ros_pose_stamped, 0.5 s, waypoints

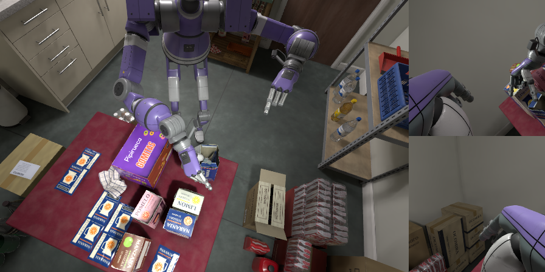R 694 23 166, 22 62 -75, 98 -12 19, 64, tips 15 -7 124, 15 101 125, 7 44 74, -10 40 66. L 517 251 320, 44 -21 -87, -68 56 -48, 72, tips 15 12 123, 15 -105 124, 7 -44 74, -10 -40 66. Base. Camera 930 -70 877, -49 11 -87, 12 99 7
right_pose: {position: {x: 0.6937, y: 0.0226, z: 0.1660}, orientation: {x: -0.678, y: -0.645, z: -0.314, w: 0.160}}
right_gripper: {position: 0.0644}
right_thumb: {thumb_x: 0.0153, thumb_y: -0.0071, thumb_z: 0.1241}
right_index: {index_x: 0.0148, index_y: 0.1005, index_z: 0.1252}
right_middle: {middle_x: 0.0066, middle_y: 0.0440, middle_z: 0.0739}
right_ring: {ring_x: -0.0099, ring_y: 0.0402, ring_z: 0.0662}
left_pose: {position: {x: 0.5169, y: 0.2509, z: 0.3201}, orientation: {x: -0.424, y: 0.870, z: -0.196, w: 0.158}}
left_gripper: {position: 0.0719}
left_thumb: {thumb_x: 0.0151, thumb_y: 0.0123, thumb_z: 0.1230}
left_index: {index_x: 0.0151, index_y: -0.1055, index_z: 0.1237}
left_middle: {middle_x: 0.0066, middle_y: -0.0439, middle_z: 0.0741}
left_ring: {ring_x: -0.0099, ring_y: -0.0401, ring_z: 0.0664}
base: {forward: 0.0000, left: 0.0000, turn_left: 0.000}

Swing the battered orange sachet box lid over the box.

right_pose: {position: {x: 0.6903, y: 0.0226, z: 0.2006}, orientation: {x: -0.678, y: -0.645, z: -0.315, w: 0.159}}
right_gripper: {position: 0.0639}
right_thumb: {thumb_x: 0.0152, thumb_y: -0.0069, thumb_z: 0.1241}
right_index: {index_x: 0.0148, index_y: 0.0999, index_z: 0.1248}
right_middle: {middle_x: 0.0066, middle_y: 0.0440, middle_z: 0.0734}
right_ring: {ring_x: -0.0099, ring_y: 0.0399, ring_z: 0.0657}
left_gripper: {position: 0.0716}
left_thumb: {thumb_x: 0.0150, thumb_y: 0.0120, thumb_z: 0.1231}
left_index: {index_x: 0.0155, index_y: -0.1057, index_z: 0.1242}
left_middle: {middle_x: 0.0066, middle_y: -0.0439, middle_z: 0.0740}
left_ring: {ring_x: -0.0101, ring_y: -0.0402, ring_z: 0.0662}
base: {forward: 0.0001, left: 0.0000, turn_left: 0.000}
